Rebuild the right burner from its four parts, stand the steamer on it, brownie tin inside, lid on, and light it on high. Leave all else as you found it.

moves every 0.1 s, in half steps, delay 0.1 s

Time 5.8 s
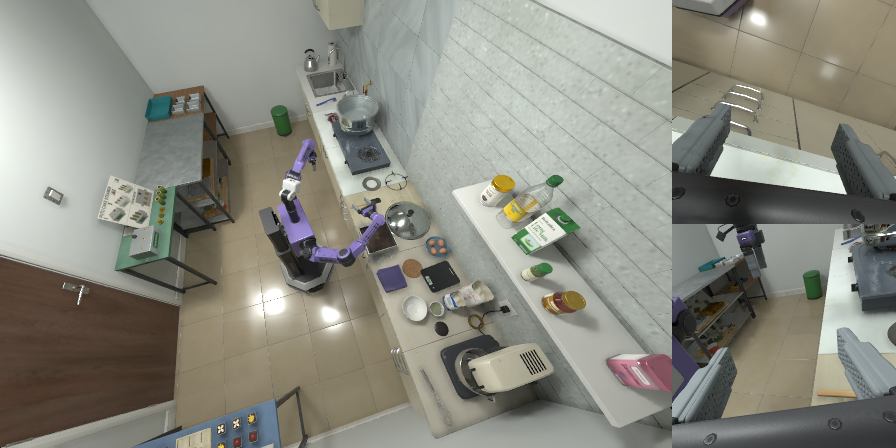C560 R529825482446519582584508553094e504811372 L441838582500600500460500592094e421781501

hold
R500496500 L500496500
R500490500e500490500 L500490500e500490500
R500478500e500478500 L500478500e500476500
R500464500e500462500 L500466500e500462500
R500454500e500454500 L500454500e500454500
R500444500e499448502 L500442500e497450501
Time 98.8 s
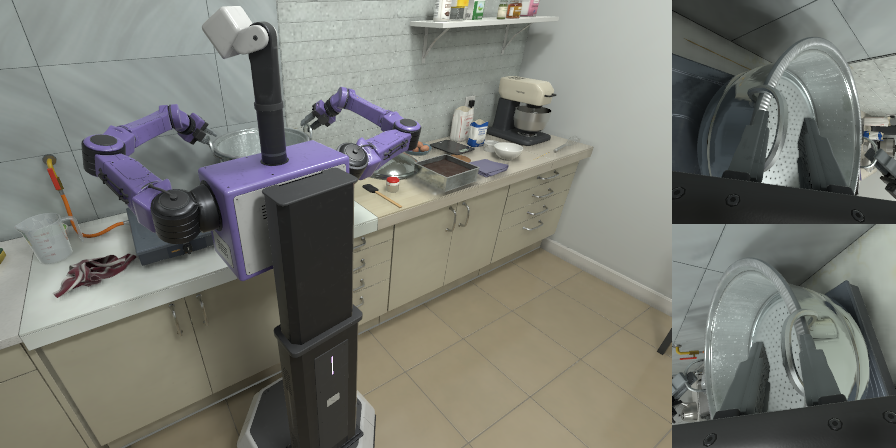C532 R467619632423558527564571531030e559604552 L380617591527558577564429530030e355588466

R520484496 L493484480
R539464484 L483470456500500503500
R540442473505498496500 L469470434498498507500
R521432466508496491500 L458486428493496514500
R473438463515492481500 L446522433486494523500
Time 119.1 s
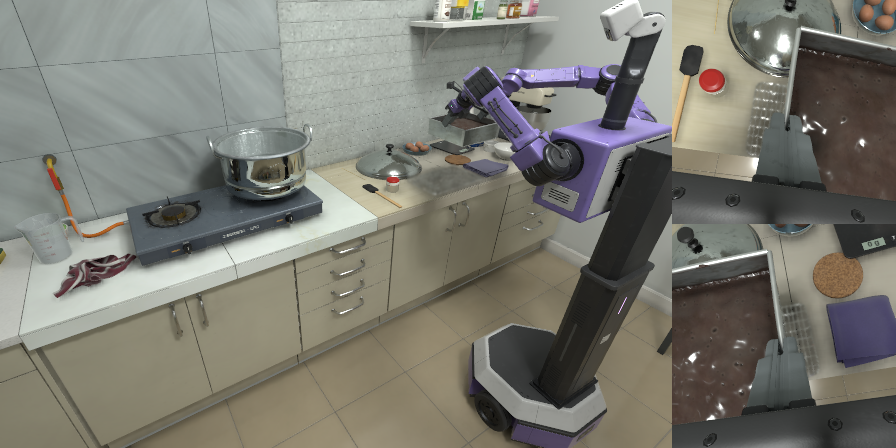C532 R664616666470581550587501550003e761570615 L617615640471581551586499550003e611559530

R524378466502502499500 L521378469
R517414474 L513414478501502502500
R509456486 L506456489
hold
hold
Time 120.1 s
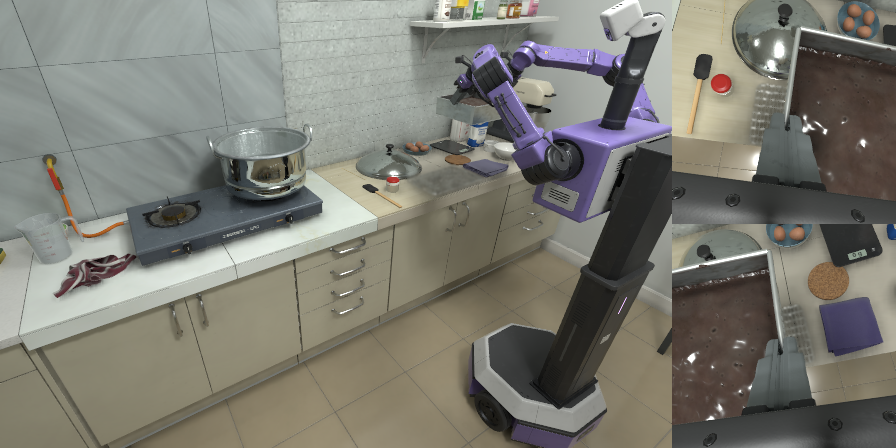C532 R666597661471581550587501550003e762564611 L620597634472581551587499550003e613554524

R497498497 L496498495 B500500533
B500500542
R498496494 B500500550
R500494494 L499494493 B500500559
B500500566
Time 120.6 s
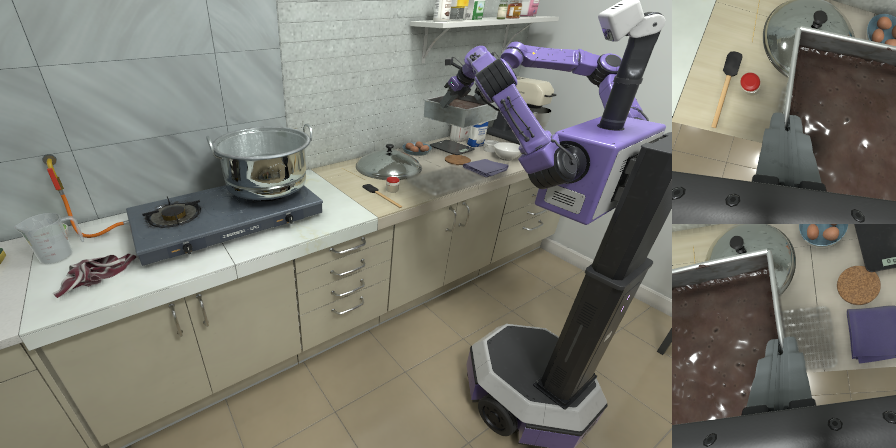C532 R645597653464581546579501561003e745564618 L602597620465581546579499562003e611554509

B500500571
B500500576
R502496496 L500496494 B500500580
B500500584
B499500585
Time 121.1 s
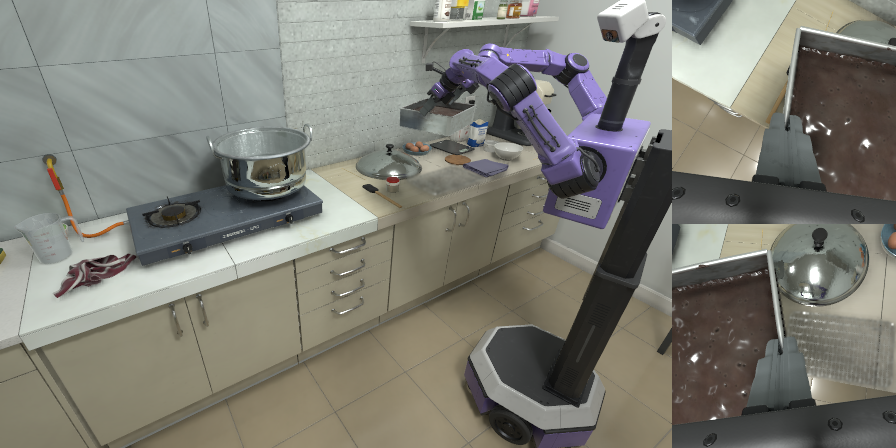C532 R608597630453581534560501580003e713564622 L576597587454581535560499580003e615554481

L503494495 B499500586
B500500585
B500500584
B500500581
B500500577
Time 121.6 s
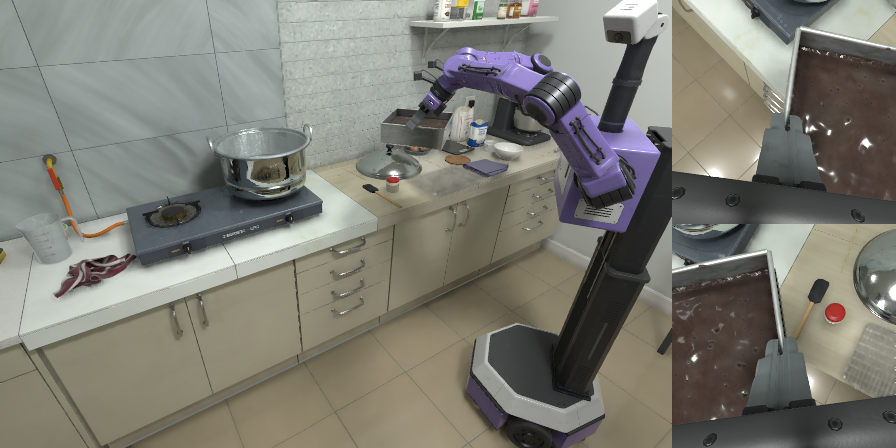C532 R577597593445581519533501594003e679564617 L559597542445581520533499595003e628554453

B500500572
B500500566
B500500559
R505494503503500500500 B500500551
L504496502 B500500543
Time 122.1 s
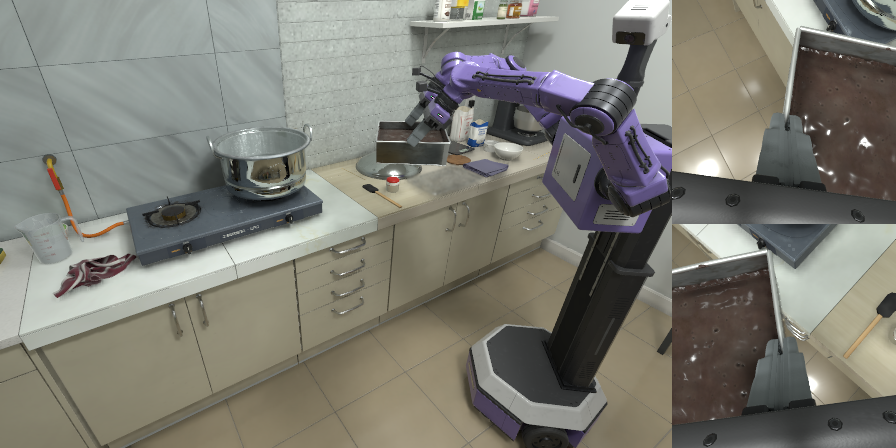C532 R560597558442581505509501600003e655564607 L555597504442581506509499600003e642554435

B500500534
R504496505 L503496503 B500500524
B499500514
R505496506 L504496505 B501500506
R505496506 B508500501
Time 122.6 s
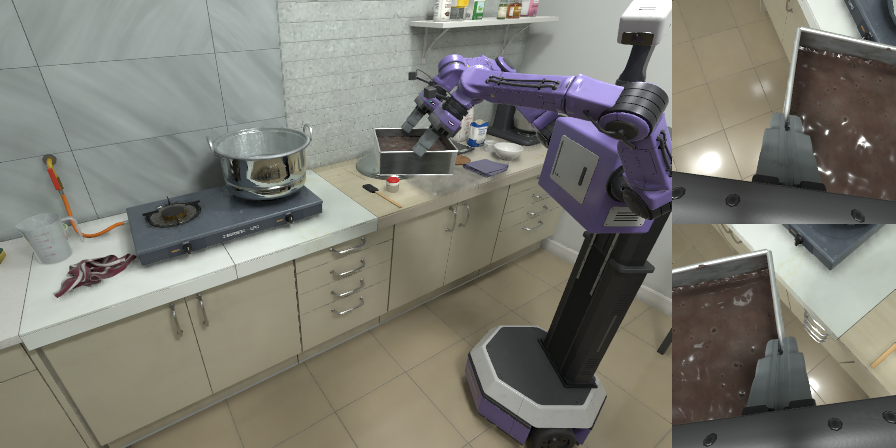C532 R556597543442581500500500600003e647564602 L556597489442581501500499600003e648554430

B520500499
L497498500 B533500499
L490502498497500500500 B544500499
B554500499
B561500499
